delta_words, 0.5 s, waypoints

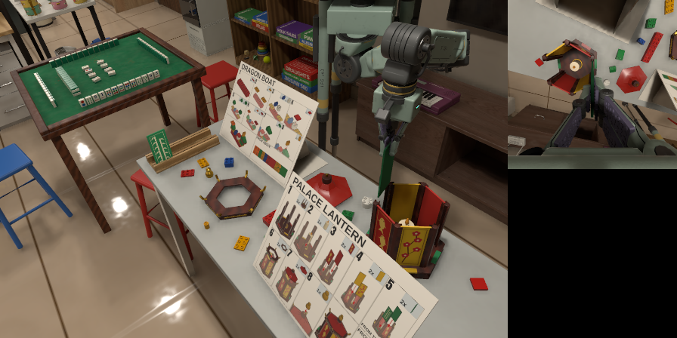R 247 569 697, 0 100 0, -79 0 62, 3. Base. Camera 891, -7 65 76, 99 11 0

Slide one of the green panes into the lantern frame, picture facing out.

R left 1 down 13 close 3 B500500500
